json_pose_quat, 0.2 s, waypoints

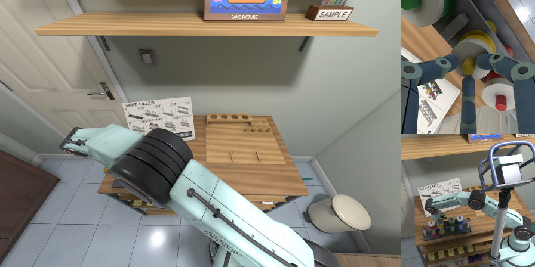R 339 536 191, 19 -18 -97, -28 93 -23, 26, tips 0 -21 146, 18 10 147, -18 11 147. Base. Head 0 50. Camera 45 210 768, 64 0 -76, 0 -100 0
{"arm": {"position": [0.339, 0.536, 0.191], "rotation": [0.080, -0.152, 0.980, -0.104], "gripper": 0.026, "thumb": [0.000, -0.021, 0.146], "index": [0.018, 0.010, 0.147], "middle": [-0.018, 0.011, 0.147]}, "base": [0.000, 0.000, 0.000], "head": [0.000, 0.871]}

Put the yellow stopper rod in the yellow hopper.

{"arm": {"position": [0.339, 0.536, 0.214], "middle": [-0.018, 0.011, 0.146]}, "head": [-0.003, 0.870]}
